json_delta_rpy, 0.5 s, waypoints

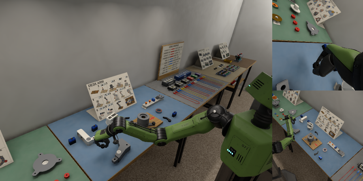R 625 -438 74, -12 -18 -98, 86 -51 -1, 11, tips 15 28 125, 15 64 126, 7 44 66, -10 42 59. Base. Camera 780 276 826, -39 -80 -46, -91 41 6

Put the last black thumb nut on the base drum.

{"arm": {"position": {"x": -4.5, "y": -0.2, "z": 4.0}, "rotation": {"roll": 0.0, "pitch": -0.3, "yaw": 0.0}, "grip": 0.00, "thumb": {"thumb_x": 1.8, "thumb_y": 5.0, "thumb_z": -1.0}, "index": {"index_x": 0.8, "index_y": -6.4, "index_z": -1.4}, "middle": {"middle_x": -0.1, "middle_y": 0.1, "middle_z": 0.0}, "ring": {"ring_x": 0.0, "ring_y": -0.2, "ring_z": -0.8}}, "base": {"forward": -114.9, "left": 4.3, "turn_left": -4.3}}
